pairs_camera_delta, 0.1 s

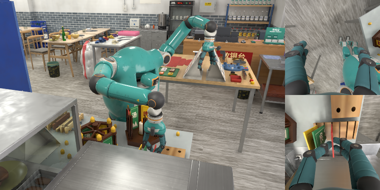R 50 236 962, -1 92 39, 96 11 -26, 0, tips 0 -8 145, 12 8 147, -12 8 146. L 414 -198 1455, 0 92 39, -76 25 -59, 126, tips 0 75 145, 12 -74 147, -12 -74 147. Base. Camera 756, 0 -92 -39

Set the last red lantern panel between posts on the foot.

R: position x=+0 y=-11 z=-5 thumb thumb_x=+0 thumb_y=+31 thumb_z=-22 index index_x=+0 index_y=-26 index_z=-15 middle middle_x=+0 middle_y=-24 middle_z=-14 | L: position x=+0 y=+0 z=+0
